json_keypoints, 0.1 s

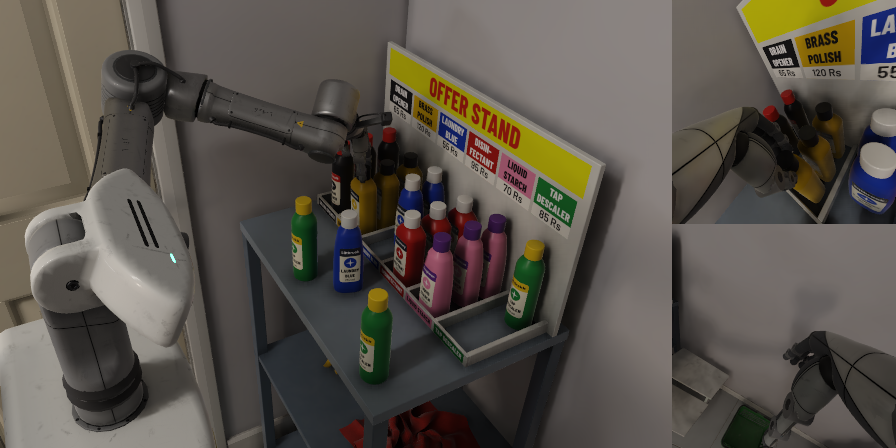R 489 -464 436, 0 0 -100, 100 0 0, 104, tips 9 -10 133, 25 112 135, 7 113 135, -11 113 131. L 634 554 158, 16 -8 -98, -49 -87 -1, 27, tips 15 -28 134, 26 -71 136, 7 -72 135, -12 -47 60. Base. Camera 68 -439 826, 37 73 -58, 89 -45 0
{"right": {"points": [488.9, -464.4, 555.6, 426.8, -464.3, 435.7, 550.5, -464.3, 435.4], "thumb": [8.8, -10.0, 133.1], "index": [24.9, 112.2, 134.9], "middle": [6.5, 112.7, 135.3], "ring": [-11.4, 113.1, 131.3]}, "left": {"points": [614.3, 564.0, 276.4, 622.6, 533.9, 158.2, 645.4, 574.9, 158.7], "thumb": [14.9, -28.4, 134.1], "index": [26.0, -71.3, 135.6], "middle": [7.0, -71.8, 135.3], "ring": [-11.5, -47.0, 60.2]}, "base": [0.0, 0.0, 0.000]}

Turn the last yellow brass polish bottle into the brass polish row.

{"right": {"points": [488.8, -464.3, 555.7, 426.8, -464.3, 435.8, 550.5, -464.2, 435.6]}, "left": {"points": [609.7, 562.5, 295.3, 614.8, 529.0, 176.7, 643.5, 577.6, 177.7], "thumb": [13.9, -22.4, 134.1], "index": [25.0, -78.3, 135.6], "middle": [7.0, -78.8, 135.3], "ring": [-11.5, -46.0, 63.2]}, "base": [-0.1, -0.1, 0.000]}
